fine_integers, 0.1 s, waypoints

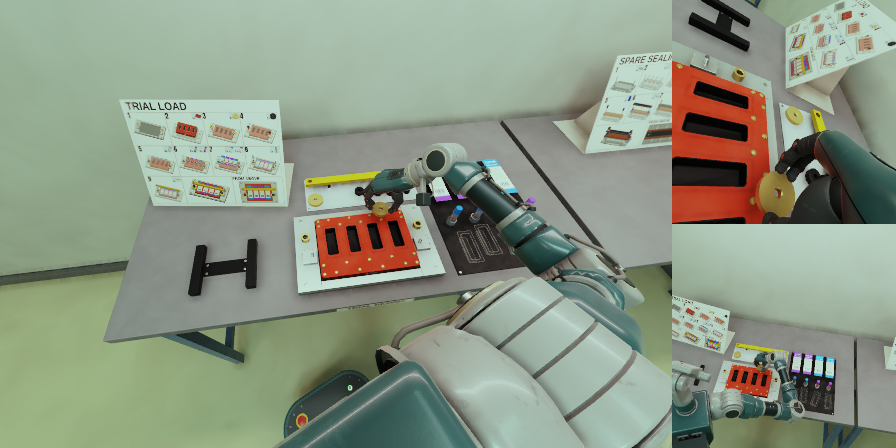R 441 -374 952, 0 0 -100, 77 64 1, 40, tips 15 20 124, 24 75 125, 6 75 125, -10 43 56, -22 42 51. Base. Head -30 56. Camera 114 -42 1540, 48 -27 -83, -50 -87 0
44117,-37428,95238,13391,28395,98,3998,1525,1998,12404,2408,7520,12516,641,7472,12492,-1006,4332,5574,-2193,4174,5058,0,0,0,-5214,9788

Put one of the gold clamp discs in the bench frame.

34739,-41222,95984,13538,28448,42,2572,1666,3912,11960,2271,6426,12357,619,6619,12229,-1018,4356,5562,-2153,4176,5048,-16,-42,3,-5184,9766
